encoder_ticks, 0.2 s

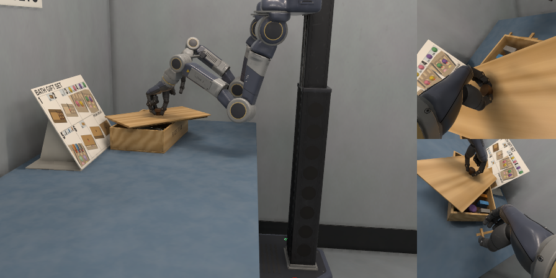R joints 35 28 -22 99 44 -102 -45, 473 -218 167, 0 0 -100, 64 77 0, 32, tips 15 24 124, 21 70 126, 4 70 125, -12 71 122, -27 73 109. L joints 5 22 -24 98 12 -80 -4, 508 64 124, 1 0 -100, -90 44 -1, 13, tips 15 -33 123, 25 -62 125, 6 -61 124, -10 -42 56, -22 -42 51. Torso joints 637. Base. Camera 194 1793 475, 6 -96 -26, -100 -7 2
2444,2370,1798,3179,2552,889,1535,32,15,24,124,21,70,126,4,70,125,-12,71,122,-27,73,109,2105,2294,1778,3166,2186,1134,2004,13,15,-33,123,25,-62,125,6,-61,124,-10,-42,56,-22,-42,51,637,0,0,2048

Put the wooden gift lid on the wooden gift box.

2444,2369,1798,3179,2552,889,1535,31,15,24,124,21,70,126,4,70,125,-12,71,122,-27,73,109,2095,2290,1775,3175,2156,1134,2041,0,17,-54,115,22,-50,121,6,-51,119,-10,-42,56,-21,-42,51,637,0,0,2048
